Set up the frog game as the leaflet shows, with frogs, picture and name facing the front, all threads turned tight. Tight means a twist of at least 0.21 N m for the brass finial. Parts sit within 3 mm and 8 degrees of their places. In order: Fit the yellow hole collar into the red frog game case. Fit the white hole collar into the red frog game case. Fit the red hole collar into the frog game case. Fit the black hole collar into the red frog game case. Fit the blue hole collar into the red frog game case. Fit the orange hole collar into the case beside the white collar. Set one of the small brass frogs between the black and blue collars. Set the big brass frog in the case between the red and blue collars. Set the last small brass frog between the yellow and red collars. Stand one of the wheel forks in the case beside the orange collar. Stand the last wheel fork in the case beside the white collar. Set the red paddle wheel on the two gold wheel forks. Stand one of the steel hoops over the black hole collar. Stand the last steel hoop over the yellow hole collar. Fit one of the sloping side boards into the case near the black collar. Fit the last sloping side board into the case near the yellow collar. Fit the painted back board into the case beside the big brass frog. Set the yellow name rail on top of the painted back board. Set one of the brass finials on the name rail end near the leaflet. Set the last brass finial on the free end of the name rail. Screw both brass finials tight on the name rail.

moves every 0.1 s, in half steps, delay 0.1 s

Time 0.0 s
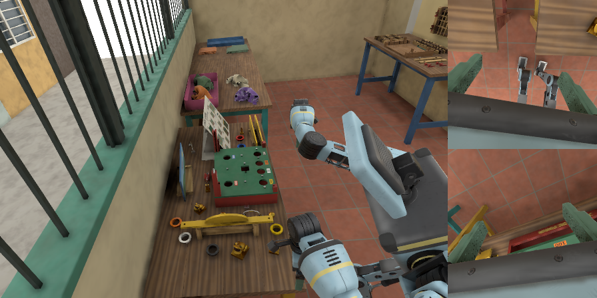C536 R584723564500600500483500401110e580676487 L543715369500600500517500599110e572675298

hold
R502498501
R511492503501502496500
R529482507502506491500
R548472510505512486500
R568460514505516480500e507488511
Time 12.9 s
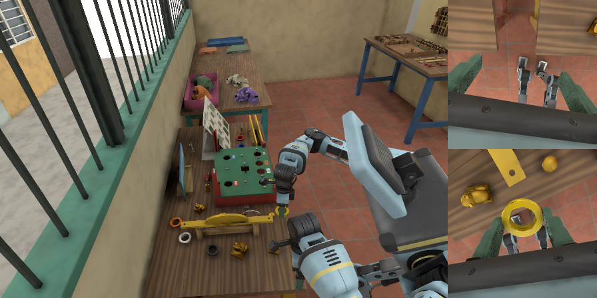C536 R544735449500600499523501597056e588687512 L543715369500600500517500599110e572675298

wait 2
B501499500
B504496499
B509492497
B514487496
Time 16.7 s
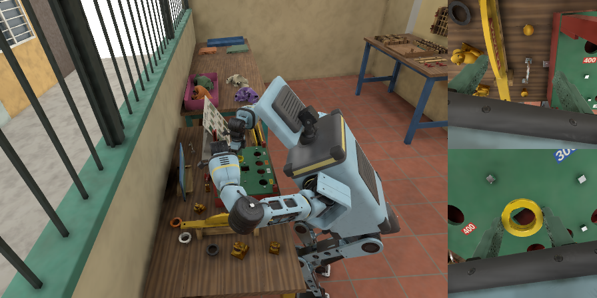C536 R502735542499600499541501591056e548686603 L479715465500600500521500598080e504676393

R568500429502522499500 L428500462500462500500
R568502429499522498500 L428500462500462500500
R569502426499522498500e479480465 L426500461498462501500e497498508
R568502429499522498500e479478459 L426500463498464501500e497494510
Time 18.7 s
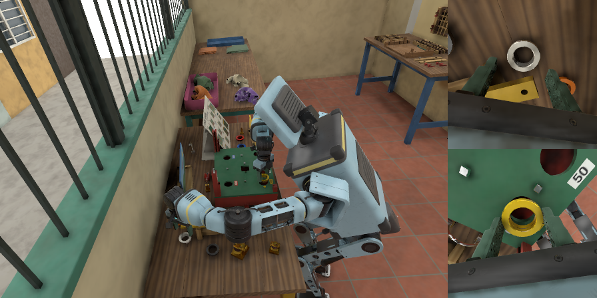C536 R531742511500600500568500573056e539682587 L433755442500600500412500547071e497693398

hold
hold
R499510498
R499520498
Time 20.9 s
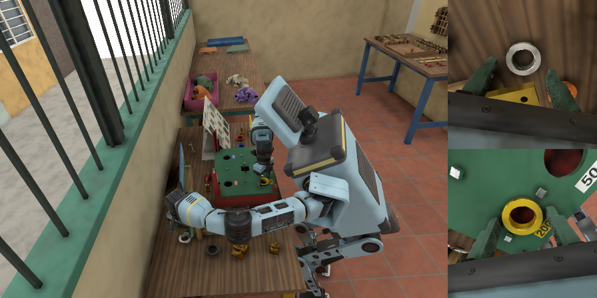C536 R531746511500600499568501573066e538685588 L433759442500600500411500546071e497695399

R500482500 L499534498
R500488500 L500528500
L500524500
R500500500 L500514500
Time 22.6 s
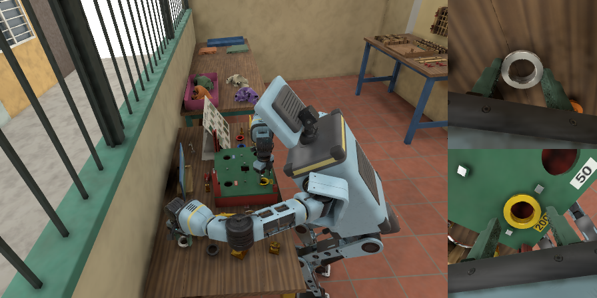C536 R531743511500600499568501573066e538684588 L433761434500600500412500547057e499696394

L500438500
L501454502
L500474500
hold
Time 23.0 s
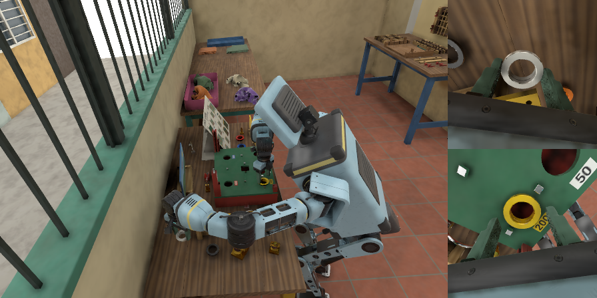C536 R531743511500600499568501573066e538684588 L433751434499600500412499547057e499693394

hold
hold
R495500526500500500505 L500472500
R488500555 L500442500e502468506
R483500580 L499414503
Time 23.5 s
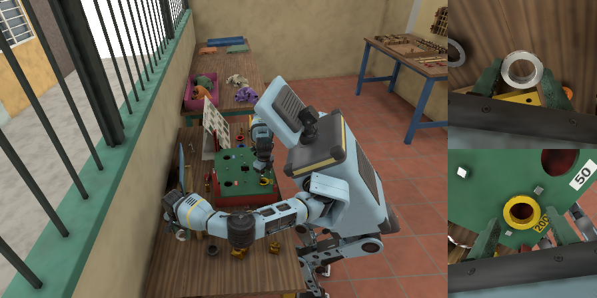C536 R530743513500600499568501573071e539684589 L433748434500600500412500547057e499692394

R482500594e553504576 L502402504
R480498599e559506575 L509400511
R480500599e562512572 L523410523
R480502599 L544436545
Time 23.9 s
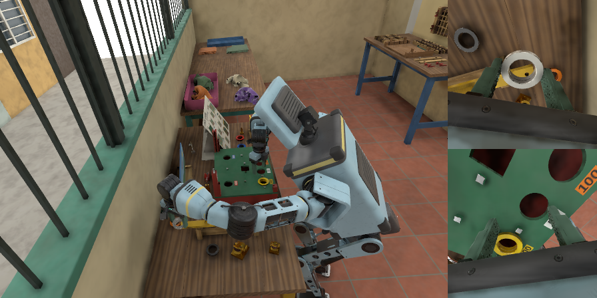C536 R526743532500600499568501573071e550686606 L434728435499600500412499547057e500682396

R479500602 L562464566
R479498602 L569486573
R478500600 L572496576
R480500599 L574500575
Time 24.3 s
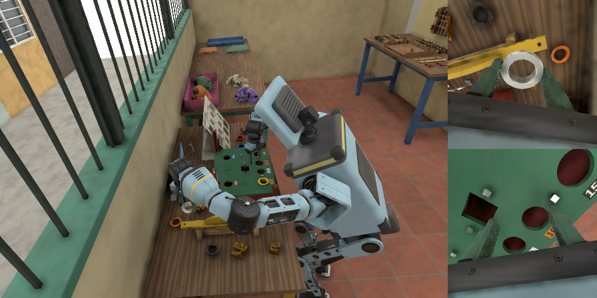C536 R521743557500600499568501573071e568690621 L448719450499600499412499547057e502677396

R478500600e553506530 L572500576
R478500600e547502524 L573500578
R480500599 L575500577
R480500599 L572500576e493484531
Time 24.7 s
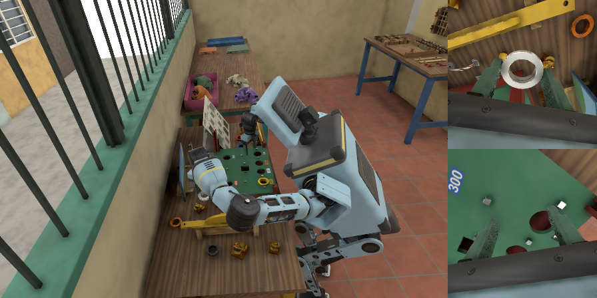C536 R517743579500600499568501573071e578692627 L464719466499600500412499547057e501675400

R478500600 L572502576e494480537
R478498600 L572500576e494478544
R480500599 L572498576
R480500599 L574498575
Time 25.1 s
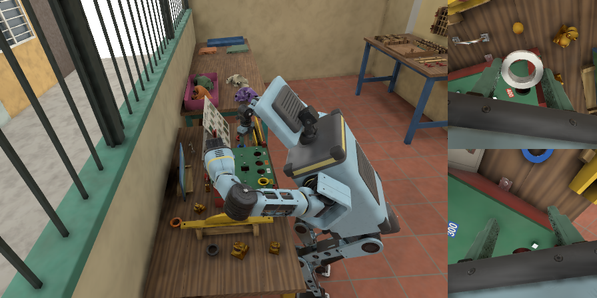C536 R512743600500600499568501573071e584694629 L479719481498600498411499545057e500670408

R480500603 L590498599
R508504503498500501500 L504496509496500502500 B500500500
hold
hold
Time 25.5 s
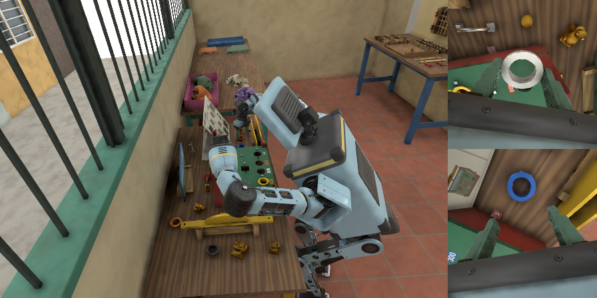C536 R510743610500600498568501573071e584695629 L482719482499600498407500536057e500670408

R499500498
hold
hold
L500498506
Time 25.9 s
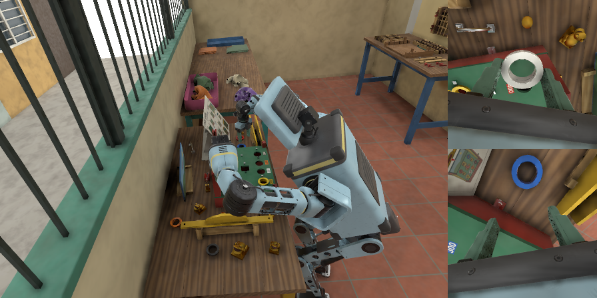C536 R510743607500600499568501574071e584695629 L482719482499600497407500536057e500670409

hold
L499498503
hold
L500498500
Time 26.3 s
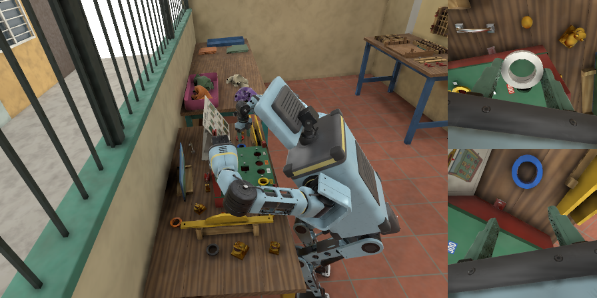C536 R510743607500600499568501574071e584695629 L482719482499600497407500537057e500670408

R498504516 L512496502502504499500
R494512537 L530492505504502498500
R490520560 L541498520504502500500
R486524577 L543512537
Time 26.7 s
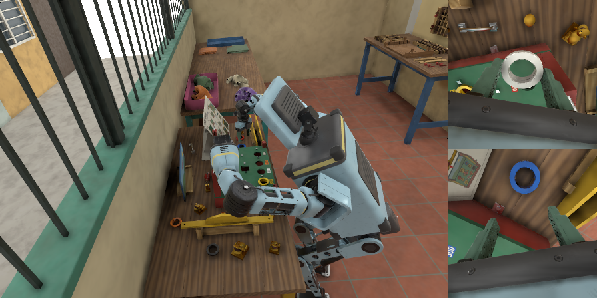C536 R510744611500600499568501574071e584695629 L485718483499600499408499538057e500670408

R484528588e496506500 L548524554501504497500
R483530591503502501500e490504497 L558532567501504497500e489496558
R483526587 L565536575500504500500e490492571
R485524580 L567534579500506500500e492494581
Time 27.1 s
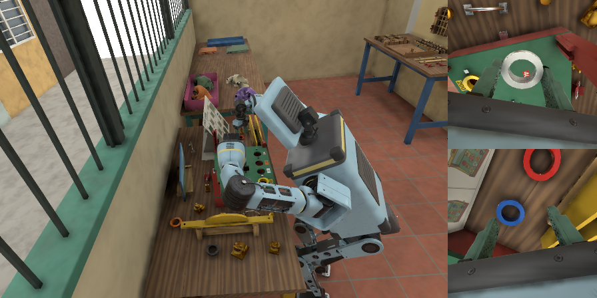C536 R506751631500600499568501573071e582697629 L498724496499600500409499541057e498668420

R488520565 L567536579502506499500e495500582
R490516545 L566534577502504499500
R493508526 L566534577502504499500
L567534579502506499500
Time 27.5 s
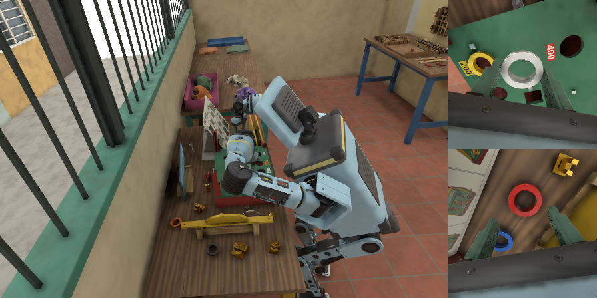C536 R504755643500600499568501573071e579699628 L511731510499600500410499544057e497668434

L565534575502506499500
R500500500 L561532570e519508585
L550526560503504501500e522502569
L536518541e517508552
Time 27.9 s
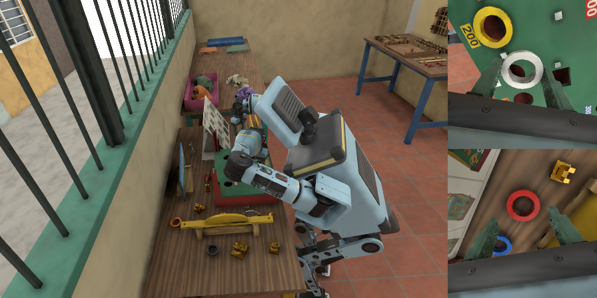C536 R504755644500600500568501573071e579699628 L525738527500600500412500547057e500671454

L521510524500502500500e509506529
L508504510
hold
hold
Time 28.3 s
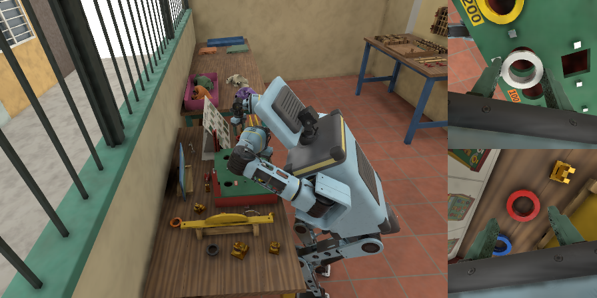C536 R504755644500600500568500573071e579699628 L530741533499600501413499548057e503672462

L499514498
L500526500
L500524500
L498518501502500499500
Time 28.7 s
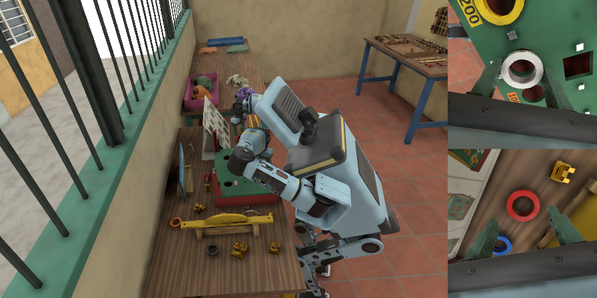C536 R504755644500600500568501573071e579699628 L530744533500600501412499548057e502673462

L500516500
L500514500
L500514500
L500514500
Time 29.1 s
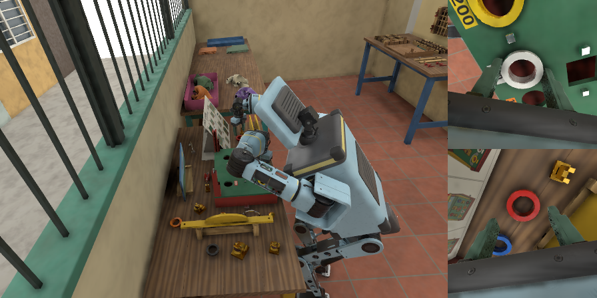C536 R504755644500600500568501573071e579699628 L530748533500600501412499548057e502676462

L500510500
hold
hold
L500502500
L500502500500500500510
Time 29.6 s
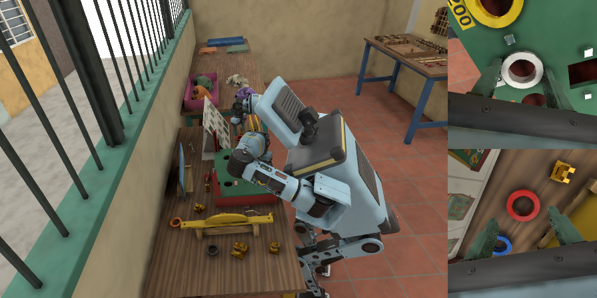C536 R504755644500600500568501573071e579699628 L530749533500600501412500548057e501676463

L500500500500500500509
hold
hold
R500502500 L500498500
R503520501 L500488500
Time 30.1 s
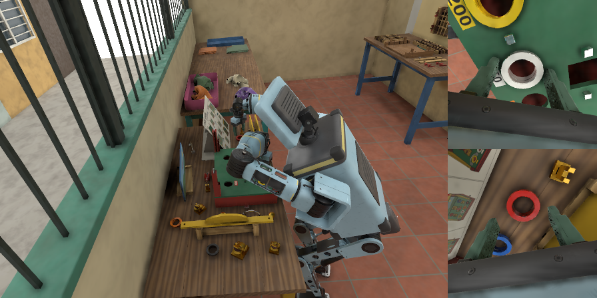C536 R504755644500600500568501573071e579699628 L530749533500600501412500548066e501676463

R503538501503500501500 L500478500
R503542501 L500476500
R500536500 L500480500
R502530499
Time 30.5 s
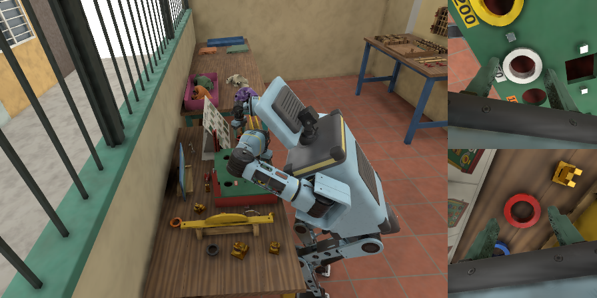C536 R504761645499600501568500573071e579701628 L530745533500600501413500548066e502674462

R500524500
R500514500 L500500500
hold
hold
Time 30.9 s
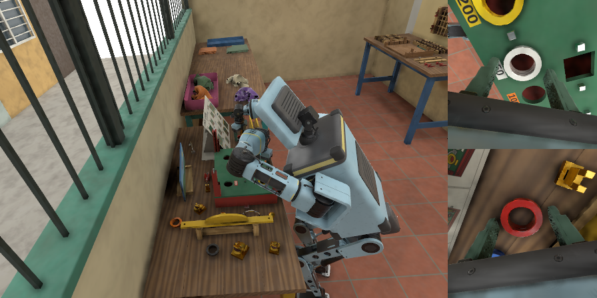C536 R504767645499600501568500573071e579703628 L530744533500600501412500548066e502674462

R500500500500500500460
R500500500500500500460
R500500500500500500460
R500500500500500500490
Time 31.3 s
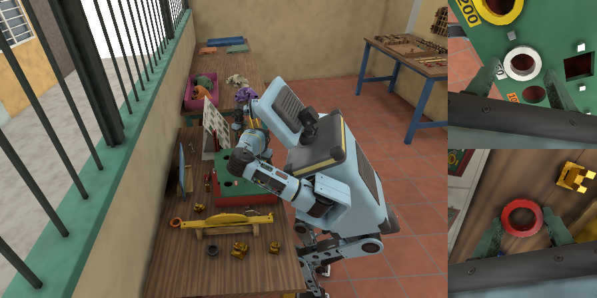C536 R504767645499600501568500573057e579703628 L530744533500600501412500548066e502674462

R500488500500500500490
R500468500500500500490
R500450500
R502442499
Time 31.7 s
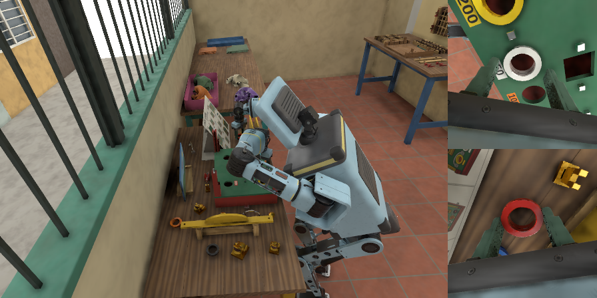C536 R504761645499600501568500573057e580701628 L530744533500600501412500548066e502674462

R500446500
R500458500
R500474500
hold
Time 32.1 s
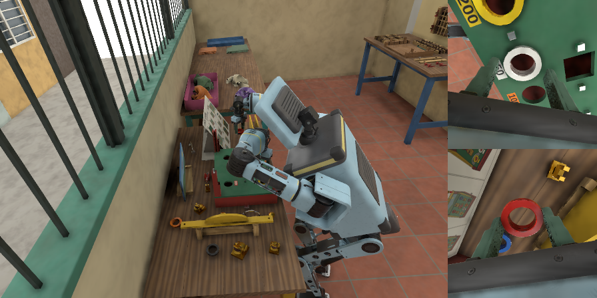C536 R504751645499600501568500573057e580698628 L530744533500600501412500548066e502674462

hold
hold
R500470500 L494470491
R498438496 L487444479500502500505
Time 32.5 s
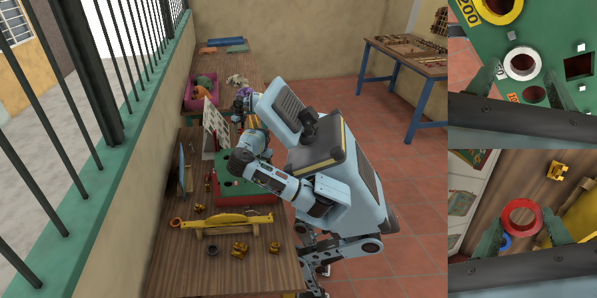C536 R504749645499600501568500573057e580697628 L530741532500600501413500548066e502673461

R497418477500498500500 L472448451500506500500
R495418455500496500500e495462493 L458472424500510500500e482482419
R490442427500492500500 L449488413500512500500e479494405
R487470404499488498500 L448496409498512501500e480506402
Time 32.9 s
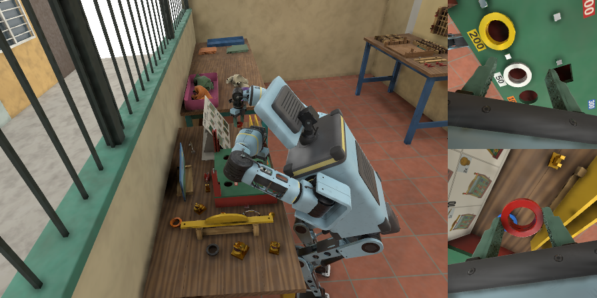C536 R503734638499600501567500574057e579692627 L523734521500600502415499553071e500669450

R486492396499488498500 L448500409498512501500e485512398
R484498392500488500500 L446500410500512500500e492516400
R483500390500488500500 L448502409499512498500e498518399
R484500392500488500500 L448502409497512499500e504518403
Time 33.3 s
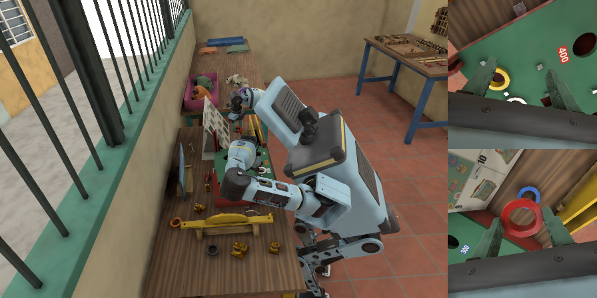C536 R499732612499600501559500581057e574689625 L510734499500600502421499562071e496673422

R484500392500488500500 L448500409498512501500e511518405
R486500391497488499500 L449500411500512500500e517522404
R486502391497488499500 L448500409500512500500e523522409
R484502392500488500500 L448500409498512501500e527522413
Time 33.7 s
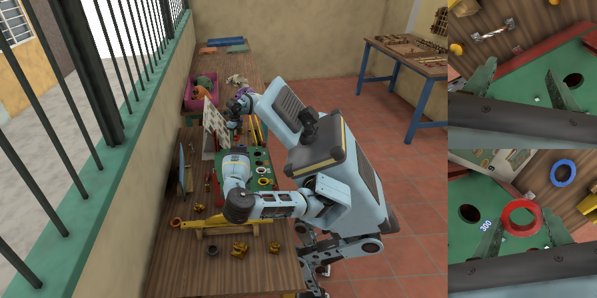C536 R496732591499600501552500585057e568688621 L500734481501600501426499568071e498676405

R484498392500486500500 L448500409498512501500e530524421
R486500391500486500500 L448502409498512501500e534522426
R484500392500488500500 L446500410498512501500
R484500392500488500500 L449500411500512500500
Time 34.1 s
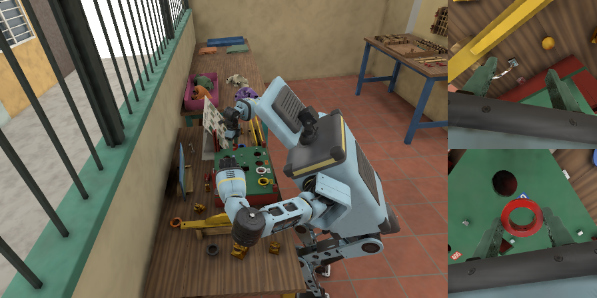C536 R493732567499600501543499590057e557686612 L488734461500600501433500574071e505681387

R484500392500488500500 L448500409500512500500
R484500392498488501500 L448502409498512501500
R484500392498488501500 L447502412498512501500e533518459
R485500394500488500500 L448506413501512502500e532514463
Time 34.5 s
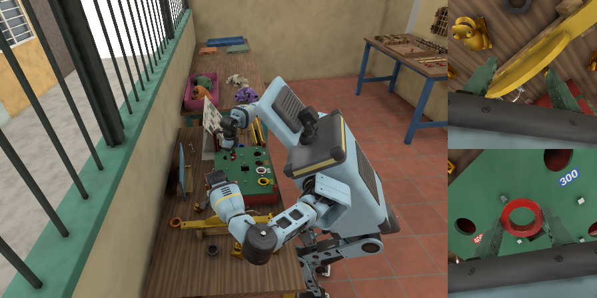C536 R489732541499600501534500594057e542685595 L475734439500600501441500581071e515688373

R486500391500488500500 L454526419501510502500e528516469
R487504393500488500500 L461554432498508501500
R488520406500488500500 L476574458498506501500
R488536423500490500500 L491580482
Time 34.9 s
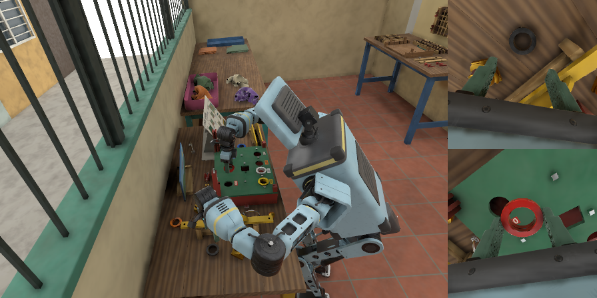C536 R486734518500600501525499597057e534685577 L467744425500600501447499585071e519693368

R492546454 L498566496
R496542480 L500546500
R498524496 L501524502
R500508500
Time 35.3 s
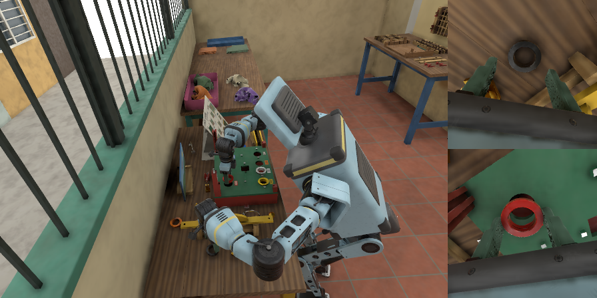C536 R485742511500600501523499597057e531690572 L466755424500600500447500585071e519696367

hold
hold
R499512503499498503500
R499522503
R499522503
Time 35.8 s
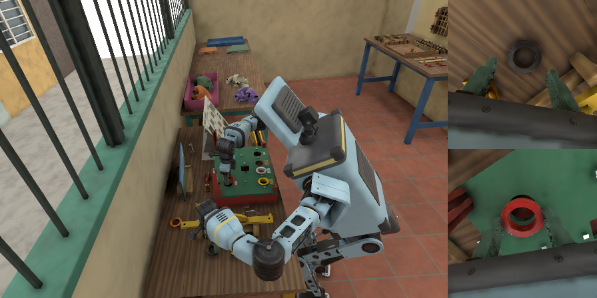C536 R485744512499600501522500598057e531691573 L467755424500600501447499585071e519696367

R498516501
R500516500
R500514500
R500514500e500500500
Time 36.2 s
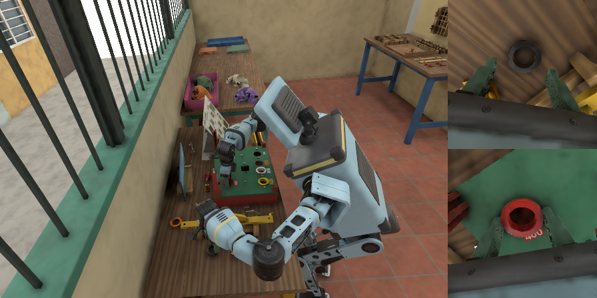C536 R485748512498600501522500598057e531693573 L467755424500600501447499585071e519696367

R500514500
hold
R500506500
R500506500500500500500
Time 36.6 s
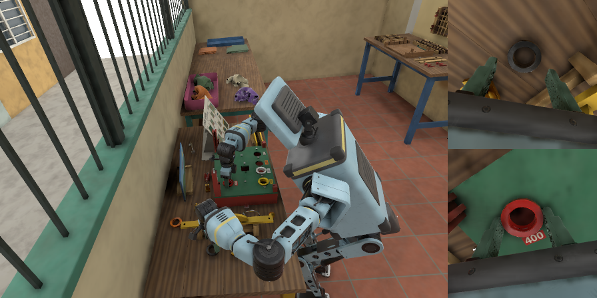C536 R485749512498600501522500597057e531693573 L467755424500600501447499585071e519696367

hold
hold
R500504500
R500502500500500500510
R500502500500500500509
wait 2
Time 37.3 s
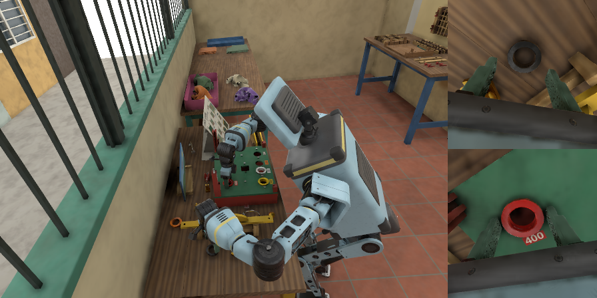C536 R484749512498600500522500597066e531693573 L467755424500600501447499585071e519696367

R500500500 L498504501
R500490500 L496520502
R500478500 L494536500
R500474500 L496540500
R500480500 L500534500
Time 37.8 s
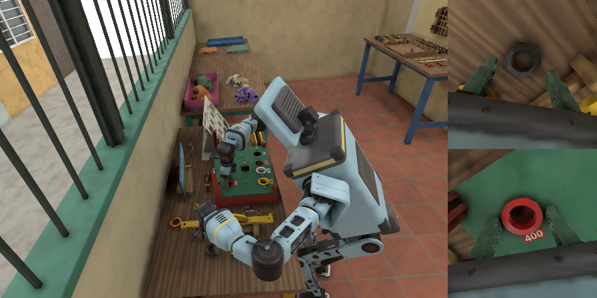C536 R484746512498600500522500597066e531691573 L466760424500600501447500585071e518698368

R500488500 L500530500
R500496500 L500524500
L500514500
hold
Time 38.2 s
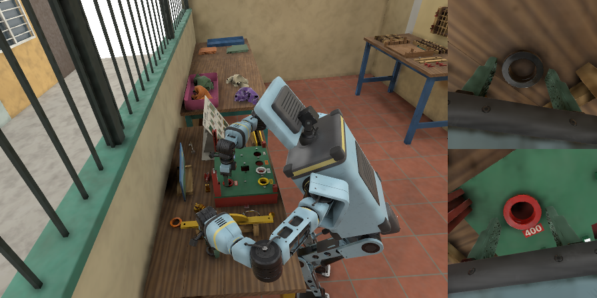C536 R484744512498600500522500598066e531690573 L466766425500600501447499585071e518699368

hold
L500500500500500500460
L500500500500500500460
L500500500500500500460
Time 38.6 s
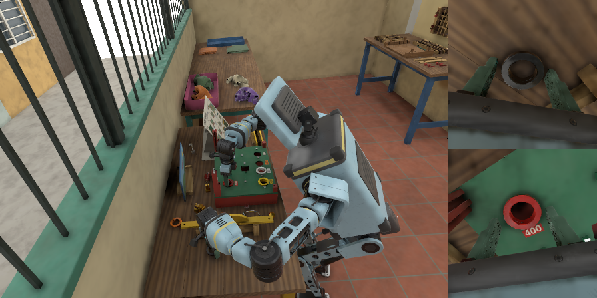C536 R484744512498600501522500597066e531690573 L466766425500600501447499585063e518699368

L500500500500500500490
L500496500500500500490e500492500
L500478500500500500490e502488499
L500458500e505486496
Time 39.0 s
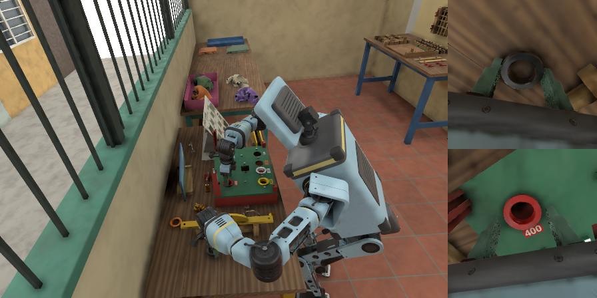C536 R484744512498600501522500597066e531690573 L466766424500600500447500585057e518699368

L500446500
L498442501
L500452500
L500466500
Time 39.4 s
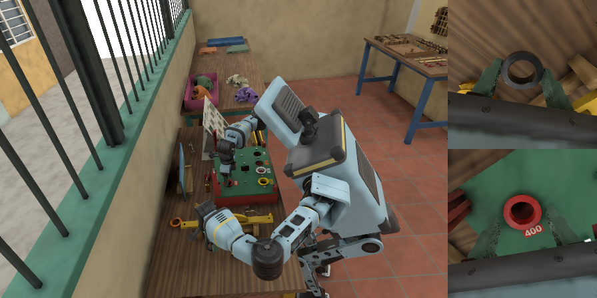C536 R484744512498600501522500597066e531690573 L466754424500600501447499585057e519695368

L500482500
L500494500
hold
hold
R515488520 L500474500
